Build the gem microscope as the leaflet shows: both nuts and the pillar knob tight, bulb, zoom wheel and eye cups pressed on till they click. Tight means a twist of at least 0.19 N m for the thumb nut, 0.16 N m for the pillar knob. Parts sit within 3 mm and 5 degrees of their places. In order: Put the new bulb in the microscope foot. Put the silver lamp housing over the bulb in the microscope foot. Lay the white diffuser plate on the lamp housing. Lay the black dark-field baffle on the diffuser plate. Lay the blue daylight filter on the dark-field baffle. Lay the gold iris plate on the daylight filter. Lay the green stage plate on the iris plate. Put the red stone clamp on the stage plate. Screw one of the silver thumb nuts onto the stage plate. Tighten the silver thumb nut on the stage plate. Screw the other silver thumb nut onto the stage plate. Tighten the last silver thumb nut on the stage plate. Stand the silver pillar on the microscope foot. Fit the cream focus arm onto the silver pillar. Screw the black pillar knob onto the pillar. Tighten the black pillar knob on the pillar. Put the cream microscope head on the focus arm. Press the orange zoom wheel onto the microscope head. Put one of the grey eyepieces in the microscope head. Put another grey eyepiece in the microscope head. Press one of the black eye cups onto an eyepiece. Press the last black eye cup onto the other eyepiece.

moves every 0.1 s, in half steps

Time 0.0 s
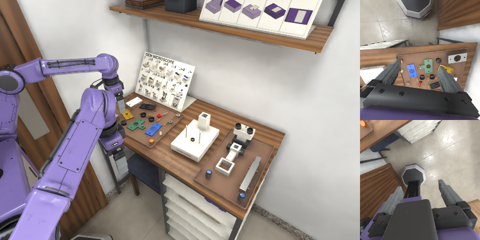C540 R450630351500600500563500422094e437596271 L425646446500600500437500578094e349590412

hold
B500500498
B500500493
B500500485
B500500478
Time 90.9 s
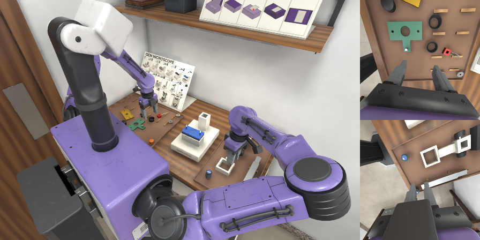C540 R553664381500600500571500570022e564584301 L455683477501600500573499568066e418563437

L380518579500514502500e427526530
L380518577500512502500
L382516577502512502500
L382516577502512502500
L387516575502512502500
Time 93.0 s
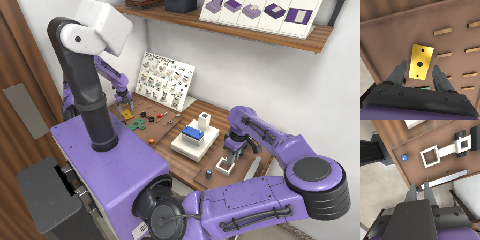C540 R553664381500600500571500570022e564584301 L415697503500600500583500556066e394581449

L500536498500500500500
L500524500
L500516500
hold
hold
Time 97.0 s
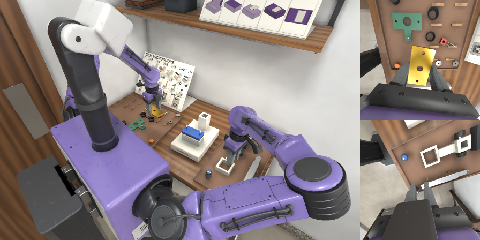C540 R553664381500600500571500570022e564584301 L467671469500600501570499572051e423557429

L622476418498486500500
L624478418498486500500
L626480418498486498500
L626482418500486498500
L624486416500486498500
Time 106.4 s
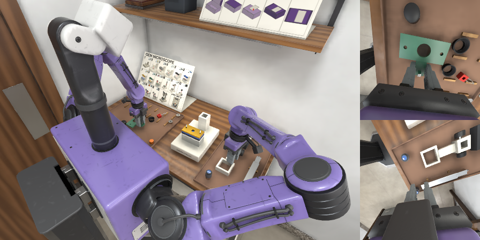C540 R553664381500600500571500570022e563584301 L443695472500600501558500582025e421565439

L500472500
L500484500
hold
L498496500
hold
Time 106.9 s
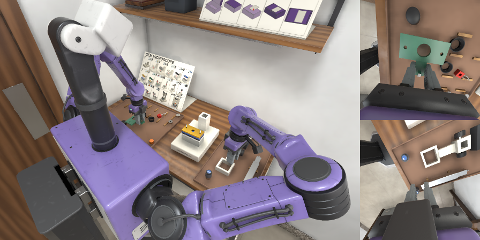C540 R553664381500600500571500570022e564584301 L443691472500600500558500582025e420563437

L500498500
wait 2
L513482491500508500500
L530466479500520500500
L560452459500540500500
L586448442500558500500
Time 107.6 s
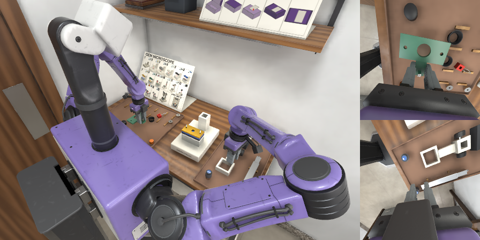C540 R553664381500600500571500570022e563584301 L447688469500600501565500576025e420561435

L607446428500570500500e526472459
L614448423500574500500e528478461
L618448421500576500500
L618450419498578500500
L620448419498580500500
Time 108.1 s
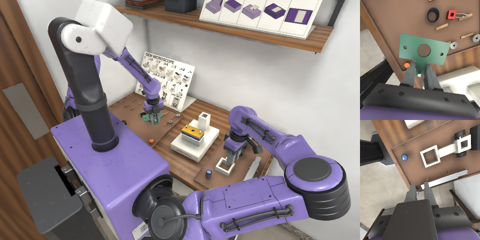C540 R553664381500600500572500570022e563584301 L467678457500600501591500541025e425556427

L620448419498580500500
L620448421500578500500
L620448421500578498500
L620448419500578498500
L618452421498576498500
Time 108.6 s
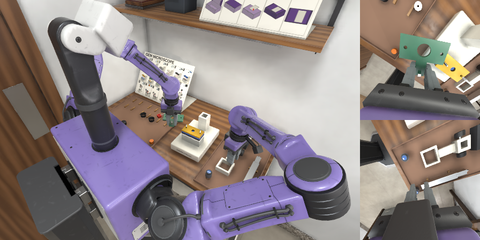C540 R553664381500600500571500570022e563584301 L493667440500600501599501483025e431557425

L609466426498570500500
L594484437498560498500
L567508454500544498500
L539528474500526498500
L519532488
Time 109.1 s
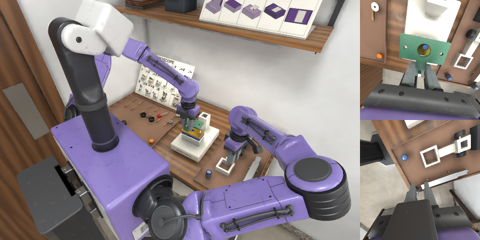C540 R554664381500600500571500570022e563584301 L509664429500600501586501448025e441562426

L506526497
L500516500
L500508500
hold
hold
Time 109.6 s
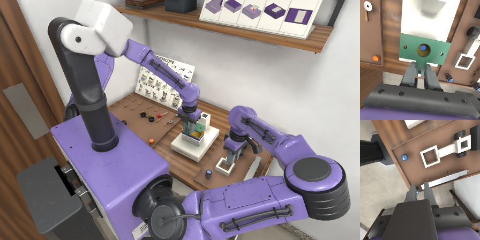C540 R553664381500600500571500570022e564584301 L511669428500600500584500446025e444563427

hold
hold
L498502496500502500500
L495504494
L495508494
L498510496
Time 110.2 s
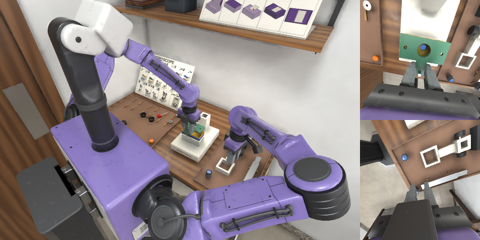C540 R553664381500600500571500570022e564584301 L511669427500600500584500445025e444563427

L500512500
L500512500
L500516500
L500518500
L500518500
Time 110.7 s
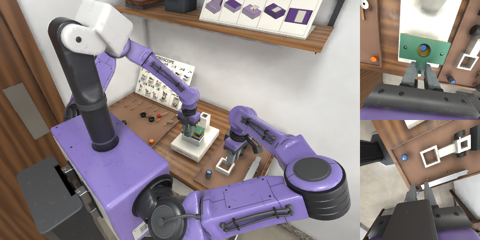C540 R553664381500600500571500570022e564584301 L511672427500600500584500445025e445564427

L498518500
L498516500
L498516500
hold
hold
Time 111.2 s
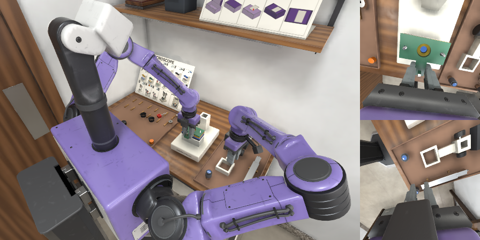C540 R554664381500600500571500570022e564584301 L511676428500600500584500445025e447566428

hold
L500502498500500500514
L500502498500500500509
hold
L500500500
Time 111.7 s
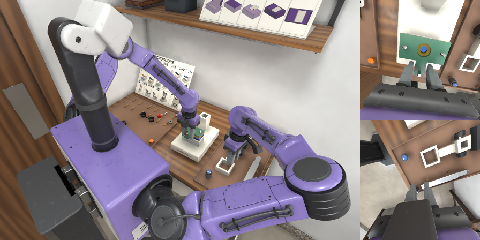C540 R553664381500600500571500570022e564584301 L510676427500600501584500445034e447566427

L500498500
L500490500
L498478500
L497456506498498500500
L490438517498492500500
L469446550500476500500
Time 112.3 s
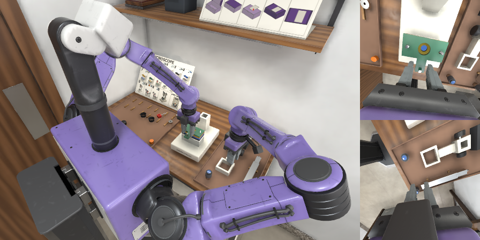C540 R553664381500600500571500570022e564584301 L510670428500600500584500446034e444564427

L449466584500460500505
L432490610500448500500
L425504623500442500500e450494522
L423514625500440500497e458498521
L423520627502440500500
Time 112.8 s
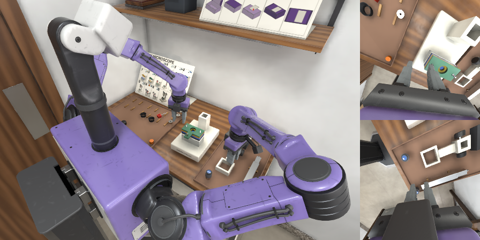C540 R553664381500600500571500570022e564584301 L499667445501600500596499472039e433561431

L425526625502440500500
L425532625502440502500
L425538623502442502500
L425544623502442500500
L427548621502442500500
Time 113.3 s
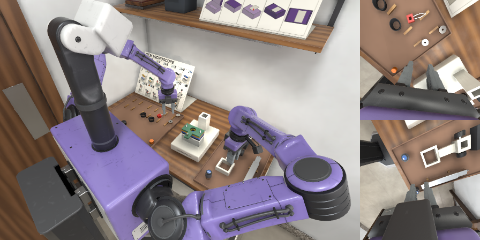C540 R553664381500600500571500570022e564584301 L485673470501600501599499512036e428565437

L426552619502444500500
L430554614502446500500
L437556605502450500500
L451552582502462500500
L464546558502474502500
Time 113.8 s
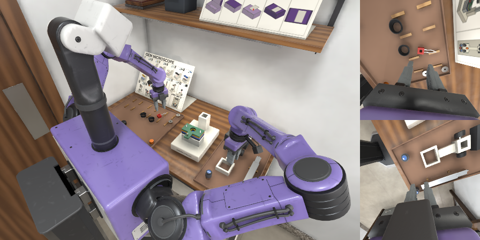C540 R553664381500600500571500570022e564584301 L469684494501600501587499550036e426574446

L479534532502484500500
L490522515
L497512506
L500506502
hold
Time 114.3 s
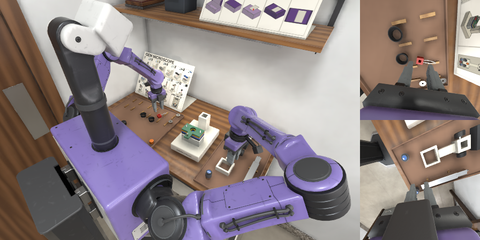C540 R553664381500600500571500570022e564584301 L467689498500600502583499556036e426578449

hold
hold
hold
L500514498498500502500
L502528498496500502500
L502544498
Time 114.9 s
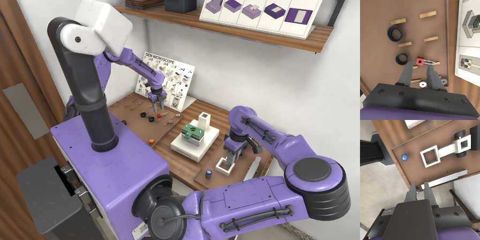C540 R553664381500600500571500570022e564584301 L467691498500600501583500556036e427579449

L502548498
L502544500498500500500
L500536498
L500524500
L500516500
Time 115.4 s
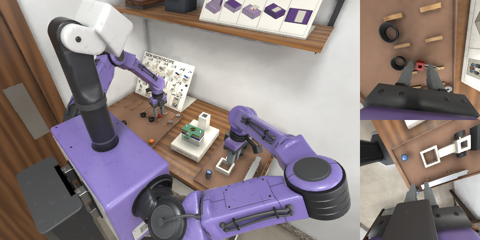C540 R553664381500600500571500570022e564584301 L467699497499600499583501556036e430585452

hold
hold
hold
L500500500500500500464
hold
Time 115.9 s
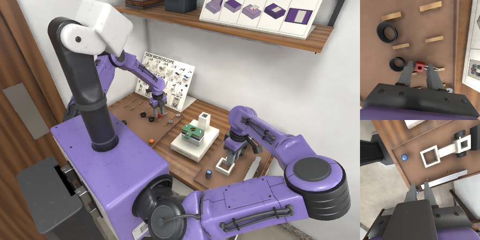C540 R553664381500600500571500570022e564584301 L467700497499600499583501556036e430585452

hold
L500500500
hold
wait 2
L500490500
L500480500
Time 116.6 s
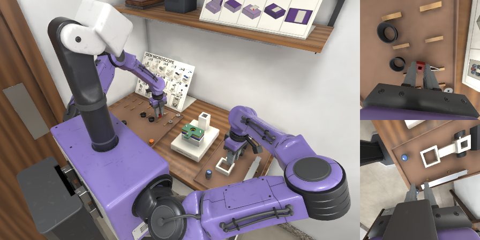C540 R553664381500600500571500570022e564584301 L467699497499600499583501556021e430585452

L500464500
L500452498
L500448500
L500456498
L500468500
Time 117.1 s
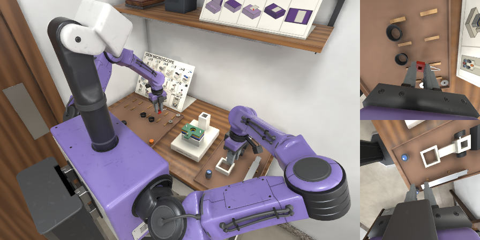C540 R553664381500600500571500570022e564584301 L467692497499600499583501556021e428580450

L500478500
hold
hold
L500496500
hold
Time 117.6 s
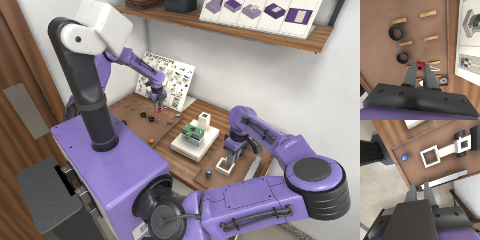C540 R553664381500600500571500570022e564584301 L467689497499600499583501556021e427579449

hold
L500500500
L502498498
L507482489500498500500
L515464474500496500500
L530448444500490500500
L545440417500486500500
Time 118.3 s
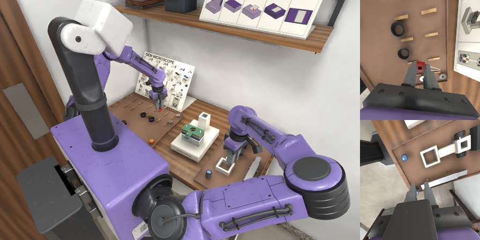C540 R553664381500600500571500570022e564584301 L469685494500600500582501558021e427575447

L557438397500484500500
L564440388500482500500
L566444382500482500500
L567448380498482500500
L567452378498480500500
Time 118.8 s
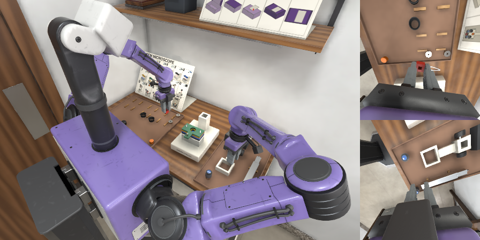C540 R553664381500600500572500570022e564584301 L482673473500600500574500567021e433563433

L569456378498480500500
L569462376500480500500
L571468374500480500500
L571474374500480500500e541478417
L571480374498480498500e541486419
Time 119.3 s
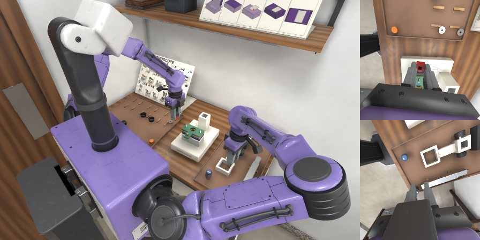C540 R553664381500600500571500570022e564584301 L495666452500600501566499575021e440556417

L569484378498482498500e540492423
L564492386498482498500e537498432
L553500410500486500500e533504448
L539510433500490500500e529506467
L524514461e520508484
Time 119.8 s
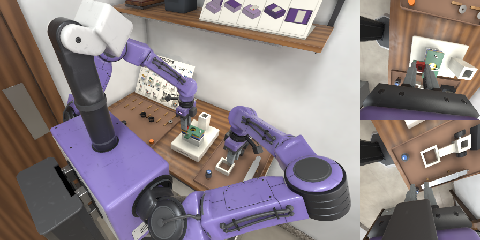C540 R553664380500600500571500570022e563584301 L508664429500600501556499583021e448555404

L512516481e513506493
L503512492498498498500e508504499
hold
hold
L500502500
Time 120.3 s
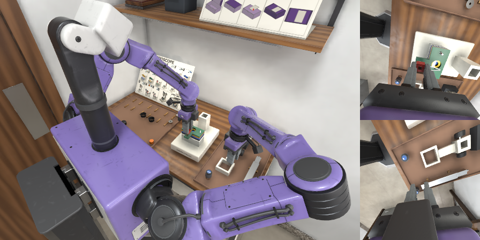C540 R553664381500600500571500570022e564584301 L509666426501600500554500584021e450556403

hold
hold
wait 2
L498500498500502498500
L498502496
L498506496
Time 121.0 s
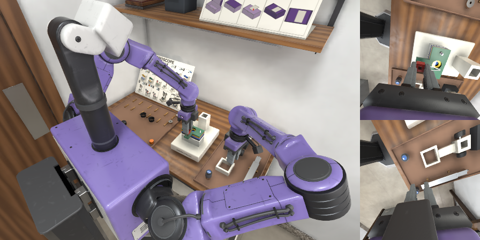C540 R553664381500600500571500570022e564584301 L509666426501600500555499584021e450556403

L498508498
L500510498
L500512500
L500514500
L500516500
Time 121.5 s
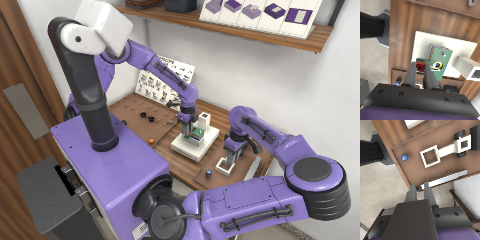C540 R553664381500600500571500570022e564584301 L509668426501600500555499583021e451557404

L500518500
L500516500
hold
L500504500
hold
hold
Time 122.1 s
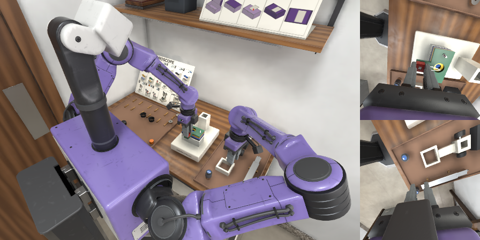C540 R553664381500600500571500570022e564584301 L509671426501600500555499583021e452558404

L500502500500500500515
L500500500498500500509
hold
hold
L498496500
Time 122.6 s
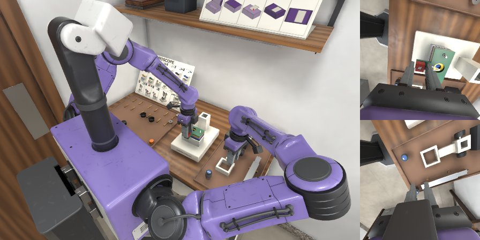C540 R553664381500600500571500570022e564584301 L509671426501600499555500583030e452558405

L498486500
L493476513500498500500
L484466538502492500500
L472472571502484500500
L459488601500476500500
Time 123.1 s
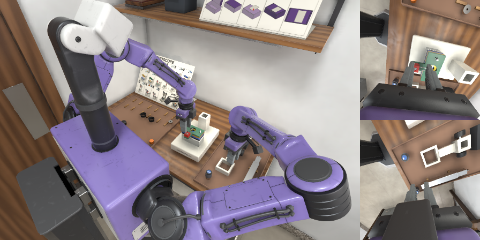C540 R553664380500600500571500570022e564584301 L507666432502600500551499586030e449556406

L451508620500470500505
L448526630500468502500
L446538633500468502500
L448548630500468502500
L447554626502470502500
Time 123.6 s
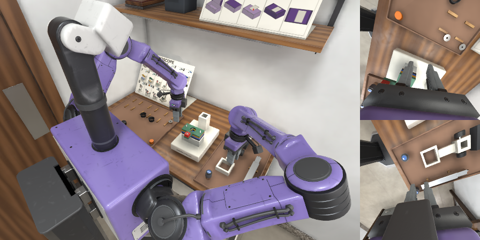C540 R553664381500600500571500570022e564584301 L496672457501600499531500595035e446560419

L449562624502470502500
L450568618502472502500
L454572612502474502500
L462570593502478502500
L471560570502484500500
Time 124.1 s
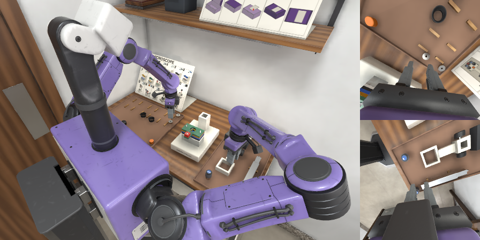C540 R553664381500600500571500570022e564584301 L487685479500600500514500599035e447571433

L482546542502490500500
L492532523502494500500
L497518508
hold
L500504500
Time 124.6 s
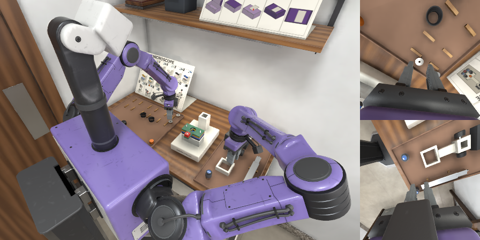C540 R553664381500600500571500570022e564584301 L485691483500600500510500599035e448576437

L500502500
hold
hold
L502514498
L502530496500500498500
L502544496e515526508
